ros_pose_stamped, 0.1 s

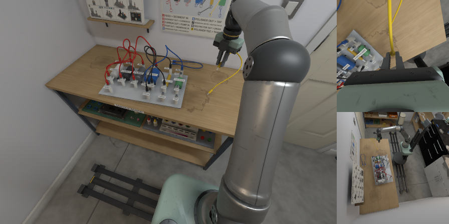R 625 115 1048, -3 1 -100, -46 -89 0, 14. Base. Camera 2 173 1421, 56 19 -80, 32 -95 0
pose: {position: {x: 0.6248, y: 0.1152, z: 1.0481}, orientation: {x: -0.971, y: 0.239, z: 0.015, w: 0.002}}
gripper: {position: 0.0136}
base: {forward: 0.0000, left: 0.0000, turn_left: 0.000}

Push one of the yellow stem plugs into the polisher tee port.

pose: {position: {x: 0.6183, y: 0.1223, z: 1.0921}, orientation: {x: -0.990, y: 0.136, z: -0.033, w: -0.011}}
gripper: {position: 0.0000}
